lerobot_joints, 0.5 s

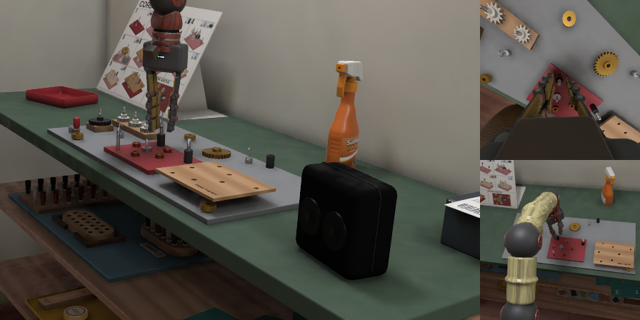R joints -12 19 25 82 0 55 -36, 639 133 81, -1 -1 -100, 75 -66 0, 27. Torso joints 294. Base. Camera 68 -1362 435, 44 86 -26, 89 -44 7
{"j1.pos": -12.3, "j2.pos": 18.6, "j3.pos": 24.8, "j4.pos": 81.6, "j5.pos": -0.2, "j6.pos": 55.1, "j7.pos": -36.3, "grip.pos": 20, "t1.pos": 294.0, "forward.pos": 0.0, "left.pos": 0.0, "turn_left.pos": 0.0}

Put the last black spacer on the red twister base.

{"j1.pos": -6.0, "j2.pos": 25.4, "j3.pos": 19.9, "j4.pos": 71.6, "j5.pos": -0.2, "j6.pos": 63.0, "j7.pos": -40.3, "grip.pos": 23, "t1.pos": 294.0, "forward.pos": -0.2, "left.pos": 0.2, "turn_left.pos": 0.0}
